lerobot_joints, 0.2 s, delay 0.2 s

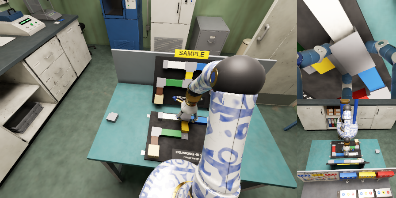R joints -2 29 -3 115 0 34 60, 481 -5 921, 3 -2 -100, 49 -87 3, 54, tips 0 -33 146, 35 20 146, -28 17 146. Torso joints 577. Base. Camera 17 161 1598, 65 8 -76, 12 -99 0
{"j1.pos": -2.1, "j2.pos": 28.9, "j3.pos": -2.6, "j4.pos": 115.5, "j5.pos": 0.2, "j6.pos": 33.8, "j7.pos": 60.4, "grip.pos": 38, "thumb_x.pos": 0.0, "thumb_y.pos": -32.6, "thumb_z.pos": 145.6, "index_x.pos": 34.9, "index_y.pos": 19.5, "index_z.pos": 146.4, "middle_x.pos": -28.2, "middle_y.pos": 17.3, "middle_z.pos": 145.7, "t1.pos": 576.7, "forward.pos": 0.0, "left.pos": 0.0, "turn_left.pos": 0.0}

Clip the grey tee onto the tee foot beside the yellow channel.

{"j1.pos": -2.1, "j2.pos": 29.5, "j3.pos": -2.6, "j4.pos": 115.6, "j5.pos": 0.3, "j6.pos": 33.1, "j7.pos": 60.4, "grip.pos": 28, "thumb_x.pos": 1.0, "thumb_y.pos": -15.5, "thumb_z.pos": 139.6, "index_x.pos": 5.5, "index_y.pos": 2.0, "index_z.pos": 134.3, "middle_x.pos": -6.0, "middle_y.pos": 10.3, "middle_z.pos": 137.7, "t1.pos": 576.7, "forward.pos": 0.0, "left.pos": -0.1, "turn_left.pos": 0.0}
